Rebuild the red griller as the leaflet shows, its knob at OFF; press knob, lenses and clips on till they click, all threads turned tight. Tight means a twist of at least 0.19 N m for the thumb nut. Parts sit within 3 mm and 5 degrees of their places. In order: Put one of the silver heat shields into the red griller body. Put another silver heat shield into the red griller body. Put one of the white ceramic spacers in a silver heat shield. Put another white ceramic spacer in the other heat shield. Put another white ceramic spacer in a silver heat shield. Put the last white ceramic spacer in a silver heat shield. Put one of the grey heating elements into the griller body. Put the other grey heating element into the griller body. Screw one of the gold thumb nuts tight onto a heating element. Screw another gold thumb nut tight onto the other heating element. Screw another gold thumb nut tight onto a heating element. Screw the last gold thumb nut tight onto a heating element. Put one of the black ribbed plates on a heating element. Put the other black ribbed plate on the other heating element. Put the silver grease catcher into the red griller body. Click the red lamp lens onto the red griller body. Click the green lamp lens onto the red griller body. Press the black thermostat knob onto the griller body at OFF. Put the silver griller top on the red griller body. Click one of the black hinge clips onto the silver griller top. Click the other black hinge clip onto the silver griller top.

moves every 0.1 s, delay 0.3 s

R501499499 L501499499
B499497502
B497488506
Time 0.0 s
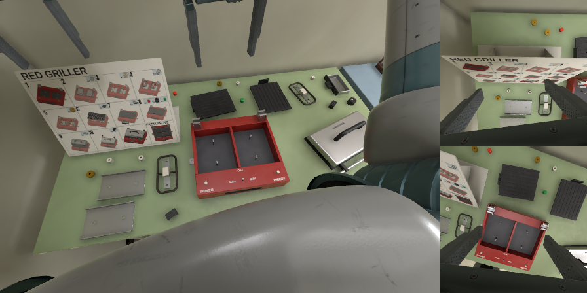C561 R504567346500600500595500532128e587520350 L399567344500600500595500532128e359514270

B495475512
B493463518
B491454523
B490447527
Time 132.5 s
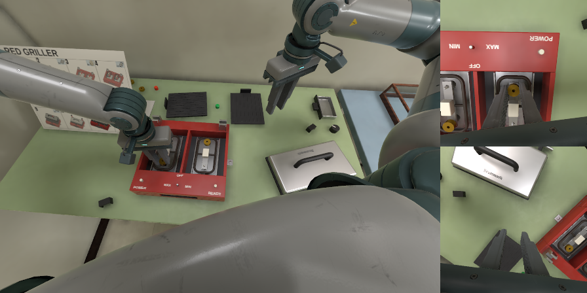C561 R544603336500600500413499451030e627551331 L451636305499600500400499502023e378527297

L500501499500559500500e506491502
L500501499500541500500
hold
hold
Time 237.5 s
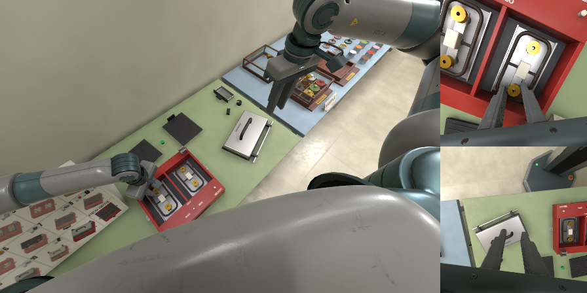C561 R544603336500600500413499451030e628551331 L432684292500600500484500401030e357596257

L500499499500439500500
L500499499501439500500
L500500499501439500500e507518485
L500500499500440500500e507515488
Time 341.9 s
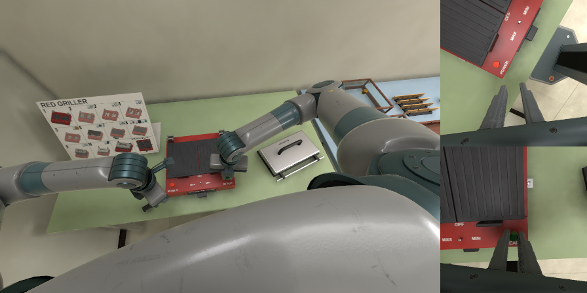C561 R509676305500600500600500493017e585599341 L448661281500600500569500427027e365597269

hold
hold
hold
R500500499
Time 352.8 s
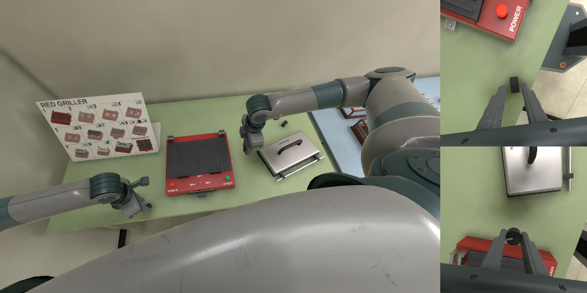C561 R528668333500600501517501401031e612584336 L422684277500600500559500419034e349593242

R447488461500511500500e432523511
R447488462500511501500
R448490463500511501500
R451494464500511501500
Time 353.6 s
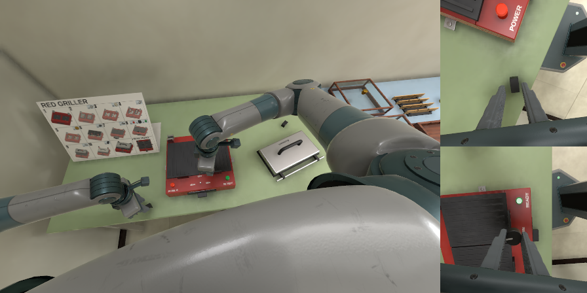C561 R490660306500600500488500401031e564601344 L423685277500600500559500419034e350593242

R498527497
R501521499
R501512499
hold
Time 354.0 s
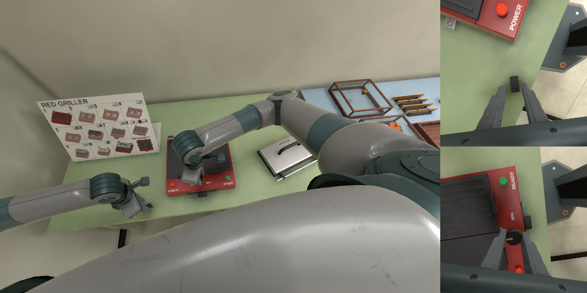C561 R481668300501600500482500402031e554608340 L423685277500600500559500419034e350593242

hold
hold
hold
hold
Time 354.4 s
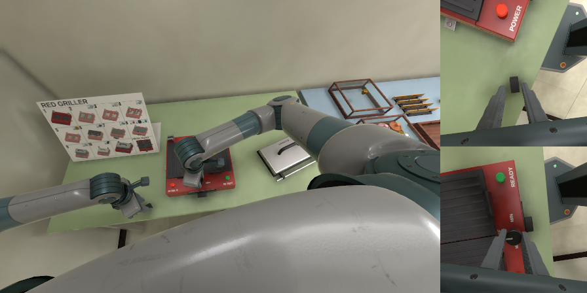C561 R480673299500600500482500402030e555611338 L423685277500600500559500419034e350593242

hold
R502499500
R503500500
hold
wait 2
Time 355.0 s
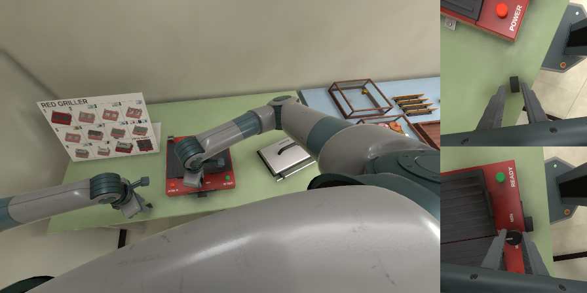C561 R480673299500600500482500402030e555611338 L423685277500600500559500419034e350593242

hold
R501500499500499500500
R501501499
R501503500500498500500
R501505500
R501506500
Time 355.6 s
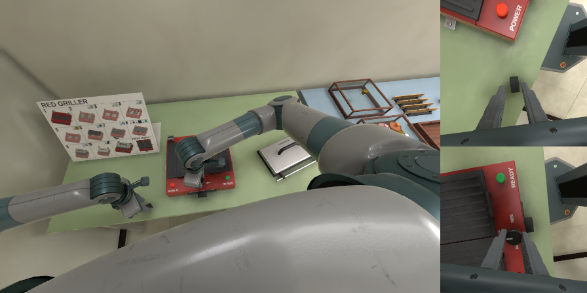C561 R480674300500600500482500402030e556611338 L423685277500600500559500419034e350593242

R501506499
R501506499
R501506499
R501506499
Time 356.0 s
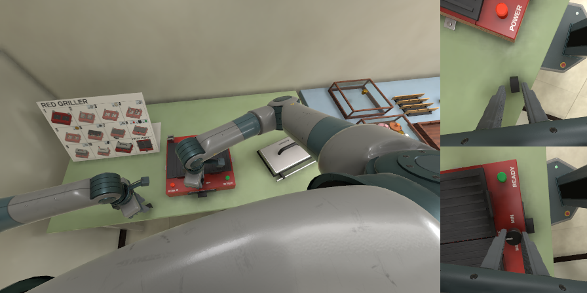C561 R480675300500600500484500401030e556611338 L423685277500600500559500419034e350593242

hold
R501502499
R501500500
hold
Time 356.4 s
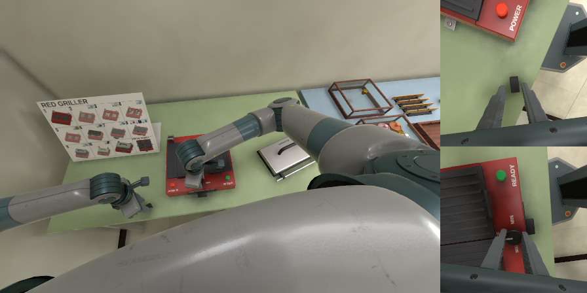C561 R480678300500600500484500401030e556612337 L423685277500600500559500419034e350593242

hold
R501501500
R501502499
R502504499
R502506499
R502507499 L501499500
R502509499
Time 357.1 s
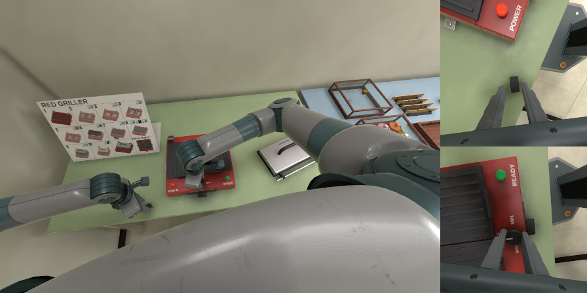C561 R480678300500600500484500401030e556612337 L423685277500600500559500419034e350593242

hold
hold
R502505500
R502502500500500500500
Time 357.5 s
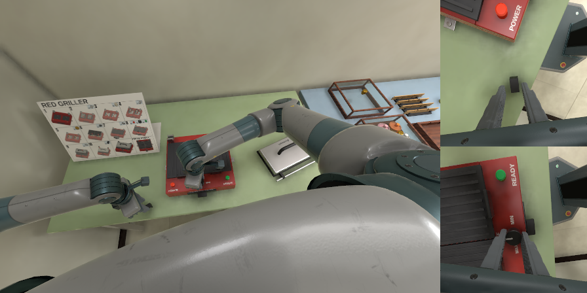C561 R480679300500600500484500401031e556613338 L423685277500600500559500419034e350593242

R502499499
R502497499
R502496499
hold
hold
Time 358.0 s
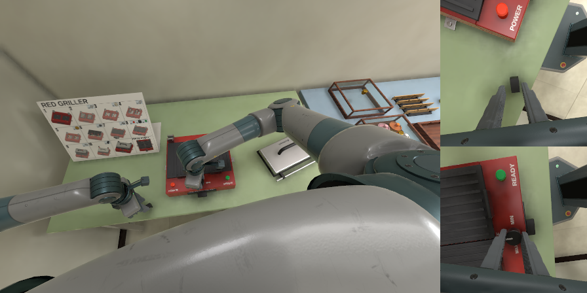C561 R480678300500600500484500401030e557612337 L423685277500600500559500419034e350593242

R502499499
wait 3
R501499499
hold
hold
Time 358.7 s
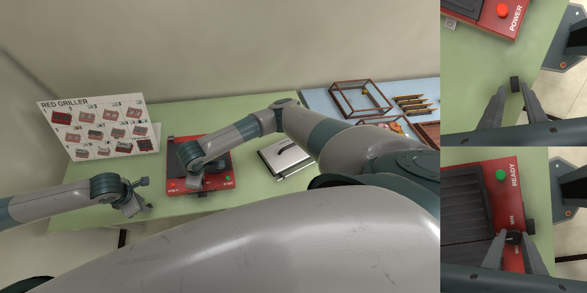C561 R480679300500600500484500401030e557613337 L423684277500600500559500419034e350593242

hold
R501499499500500500511
hold
hold
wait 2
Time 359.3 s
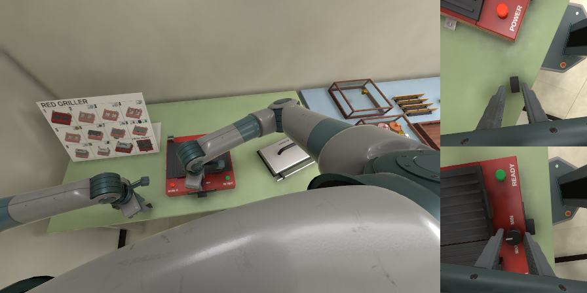C561 R480678299500600500484500401041e556613337 L423684277500600500559500419034e350593242

hold
R502496500
R503484501500501500500
R508471503500504500500
R522463508500514500500
R538465515500525500500
R554476522500535500500
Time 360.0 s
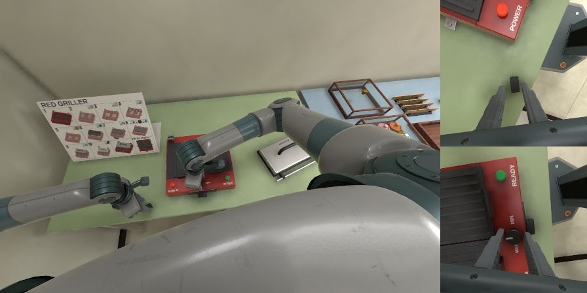C561 R480677300500600500484500401041e556612338 L423684277500600500559500419034e350593242

R565488526500542500500
R570497528500546499500
R570500529500547499500
R569500529500546499500e582481476
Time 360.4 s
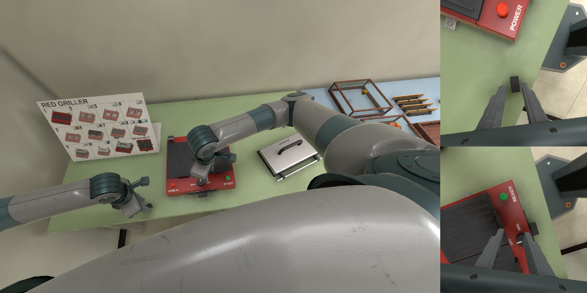C561 R492665305499600500458500409041e569608339 L423685277500600500559500419034e350593242

R569499529500546499500e580474473
R569499529501546499500e576470470
R569500529501546499503e572467467
R569500528501546500500
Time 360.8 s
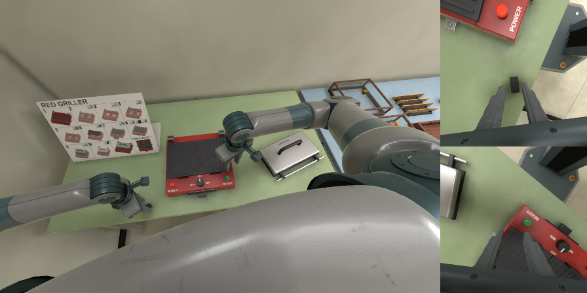C561 R516664315499600500415499447041e599604332 L422684277500600500559500419034e349593242

R569499529500546500500
R569499529500546500500
R569499529500546499500
R567499528501546499500
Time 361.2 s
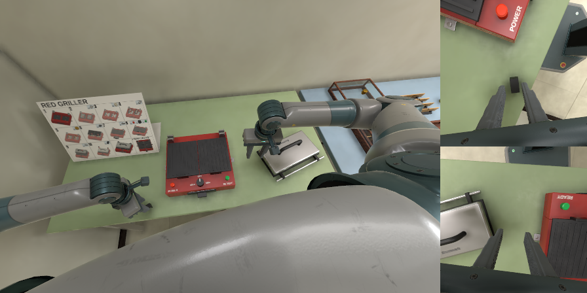C561 R541664326500600500400500503044e626593320 L422685277500600500559500419034e349593242

R565499527501544499500
R559502525501540500500
R550505521500533500500
R534508514500523500500
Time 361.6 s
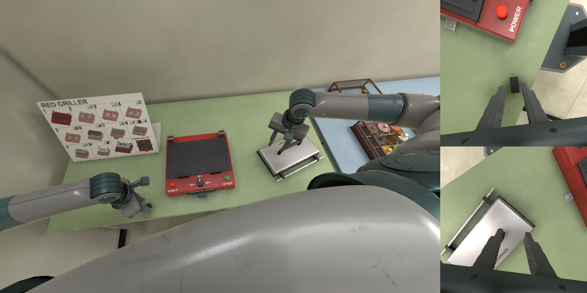C561 R566664337500600500419500558044e643577307 L422684277500600500559500419034e349593242

R519509508501513500500
R508506503501506499500
hold
hold
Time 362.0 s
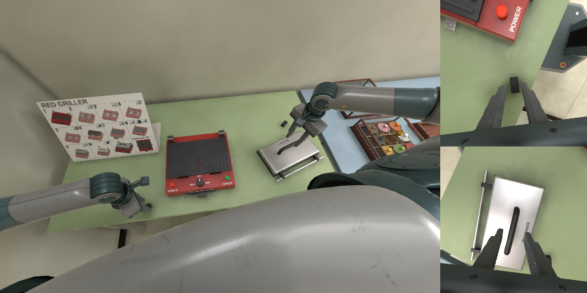C561 R585666345500600500451500587044e650568300 L422684277500600500559500419034e349593242

hold
hold
hold
R499499498
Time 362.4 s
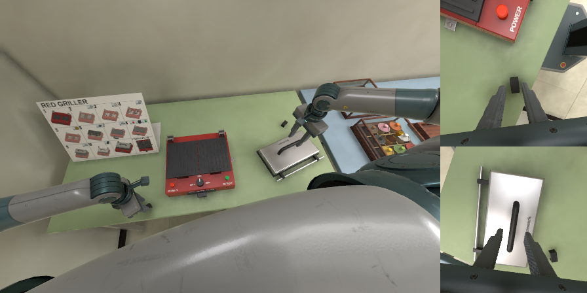C561 R587668346500600500456500590044e650567300 L422684277500600500559500419034e349593242

R498499498
hold
hold
R499498499
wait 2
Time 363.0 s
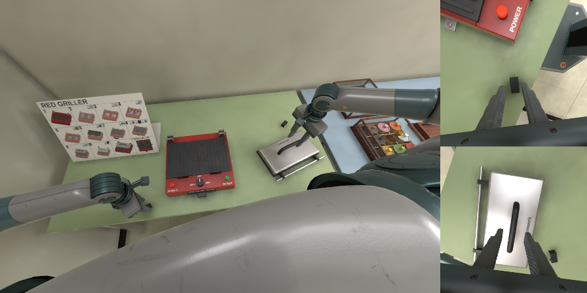C561 R586668346500600500456500590044e650568300 L422684277500600500559500419034e349593242

R500508498500500501500
R500516497
R501523497
R500524498
R500522498e495510505
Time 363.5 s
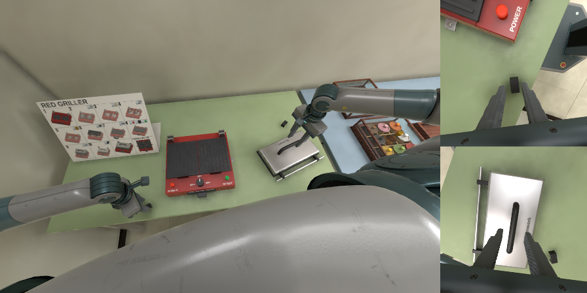C561 R586669346500600500456500590044e650568300 L422684277500600500559500419034e349593242

R499518498
R500509499
R499504499
hold
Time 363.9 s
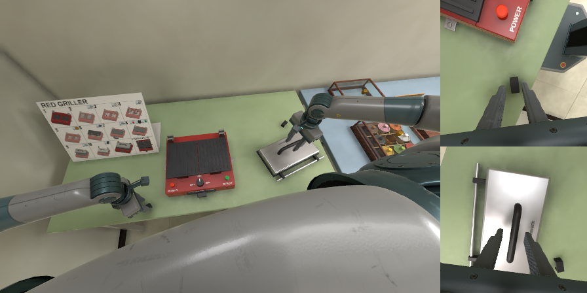C561 R587678345500600500456500590044e648572300 L422684277500600500559500419034e349593242

R499499499500500500460
R500499499500500500460
R500499499500500500467
hold
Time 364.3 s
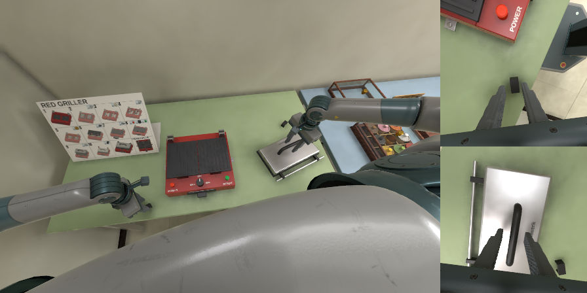C561 R586680345500600500456500590044e648573301 L422684277500600500559500419034e349593242

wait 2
R499485499500499500500
R496471499500497500500
R486455499500490500500
R475446496500483500500
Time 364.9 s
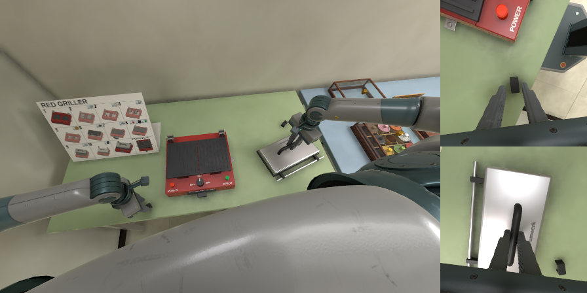C561 R587680345500600500456500590016e648573301 L422684277500600500559500419034e349593242

R463454494500475500500
R455466494500469500500
R451478494500467500500
R451483495500466501500
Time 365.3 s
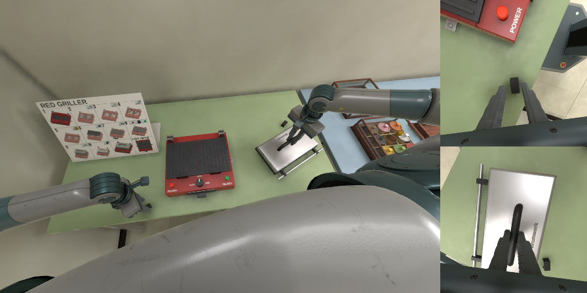C561 R581666344500600500443500582016e648569301 L422684277500600500559500419034e349592241

R452484494500467501500
R452484493500467501500
R452483493500467500500e467520531
R451484493500466500500e464518532
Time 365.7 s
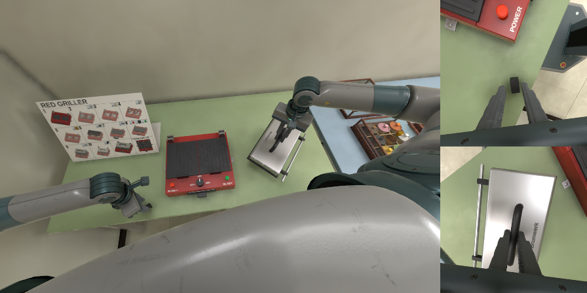C561 R564659343500600500414500551016e642576309 L422684277500600500559500419034e349593241

R451484493500466500500e462516532
R451484493500467501500e460514531
R452484494501467501500e458513530
R453484494501467501500e456510530
